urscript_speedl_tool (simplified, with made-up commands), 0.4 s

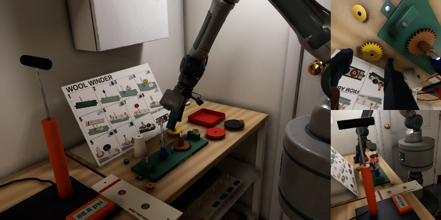R -3 458 978, -36 93 -4, -29 -16 -94, 76. Base. Camera 517, -2 37 93, 100 6 0

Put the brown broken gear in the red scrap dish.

speedl(in_tool([0.036, 0.094, -0.096, -0.13, 0.48, -1.19]), a=5)
rq_move(168)
set_base([0.000, 0.000, 0.000])
